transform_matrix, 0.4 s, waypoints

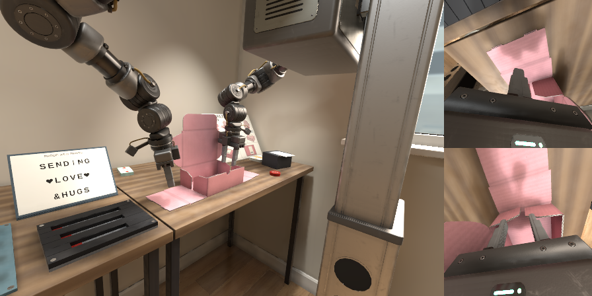R 398 -134 76, 9 0 -100, -100 0 -9, 46. L 374 179 61, -3 -23 -97, 84 -54 11, 0. Base. Camera -147 540 299, 65 -74 -19, -75 -66 5
right matrix: 0.000 -0.996 0.088 0.398 -1.000 0.000 -0.003 -0.134 0.003 -0.088 -0.996 0.076; gripper: 0.046
left matrix: 0.549 0.835 -0.028 0.374 0.809 -0.540 -0.234 0.179 -0.210 0.106 -0.972 0.061; gripper: 0.000
base: 0.000 0.000 0.000

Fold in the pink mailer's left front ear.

right matrix: -0.002 -0.997 0.077 0.396 -1.000 0.002 -0.003 -0.136 0.003 -0.077 -0.997 0.066; gripper: 0.049
left matrix: 0.921 0.389 -0.039 0.386 0.384 -0.919 -0.089 0.239 -0.070 0.067 -0.995 0.053
base: 0.000 0.000 -0.001
